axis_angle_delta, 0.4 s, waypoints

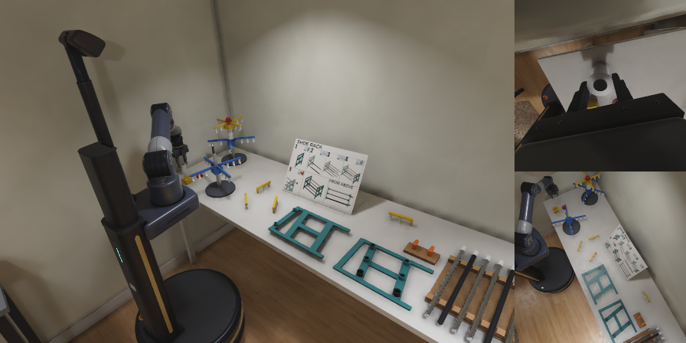R 481 447 73, 0 0 -100, 100 -1 0, 44. Base. Camera -579 -1117 960, 66 58 -48, 62 -78 -10

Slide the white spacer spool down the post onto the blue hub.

position: 0.0 -1.2 6.7; rotation: 0.64 -0.77 0.05 0.1; gripper: 3.5
base: 0.0 0.0 0.0
